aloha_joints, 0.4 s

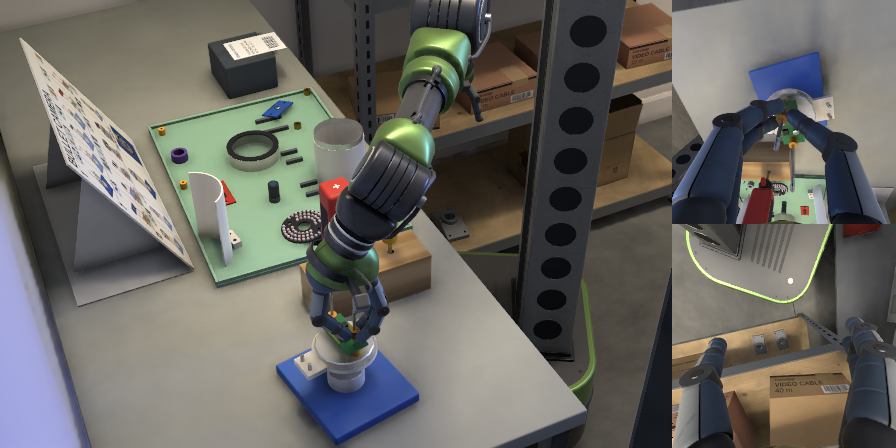R joints 20 -10 38 -22 -58 -30, 116 -245 656, 6 15 -99, 91 40 12, 126, tips 0 -75 146, 12 74 147, -12 74 147. L joints 80 30 60 31 -73 114, 226 795 1004, -8 -2 -100, 94 33 -9, 4, tips 0 11 146, 12 -8 146, -12 -12 147. Torso joints 839. Base. Camera 106 1667 1902, 12 -77 -63, -99 -12 -4
[1.397, 0.520, 1.042, 0.548, -1.269, 1.988, 0.03, 0.000, 0.011, 0.146, 0.012, -0.008, 0.146, -0.012, -0.012, 0.147, 0.352, -0.183, 0.658, -0.382, -1.013, -0.524, 1.00, 0.000, -0.075, 0.146, 0.012, 0.074, 0.147, -0.012, 0.074, 0.147, 0.839, 0.000, 0.000, 0.000]

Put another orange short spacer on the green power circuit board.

[1.396, 0.525, 0.985, 0.558, -1.222, 1.957, 0.05, 0.000, 0.013, 0.146, 0.012, -0.010, 0.146, -0.012, -0.014, 0.147, 0.353, -0.183, 0.657, -0.383, -1.012, -0.524, 1.00, 0.000, -0.075, 0.146, 0.012, 0.074, 0.147, -0.012, 0.074, 0.147, 0.839, 0.000, 0.000, 0.000]
